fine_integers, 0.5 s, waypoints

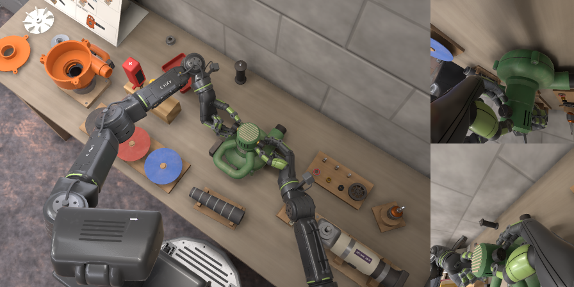R 520 -43 145, 9 100 -1, 90 -9 -42, 32, tips 15 23 124, 24 70 125, 6 70 125, -10 40 66, -22 39 59. L 529 68 145, -9 -100 0, 62 -6 78, 31, tips 15 -24 124, 24 -70 125, 6 -70 126, -10 -41 66, -22 -39 59. Base. Camera 93 -218 1363, 27 23 -93, 54 -84 -5
52002,-4268,14539,-14442,-8301,-9459,3168,1527,2337,12438,2429,7033,12536,614,6977,12529,-954,4039,6620,-2170,3906,5939,52903,6771,14473,15365,4588,-5909,3139,1474,-2356,12435,2392,-6983,12520,610,-7006,12551,-961,-4054,6566,-2151,-3909,5924,0,0,0

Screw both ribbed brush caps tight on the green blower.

52011,-4288,14571,-14554,-7818,-9035,1729,1535,2987,12440,2386,6318,12540,613,6267,12533,-954,4041,6634,-2157,3906,5943,52950,6789,14448,15437,4143,-5484,1641,1482,-3123,12441,2394,-6209,12524,609,-6242,12557,-964,-4082,6512,-2096,-3887,5843,9,20,4
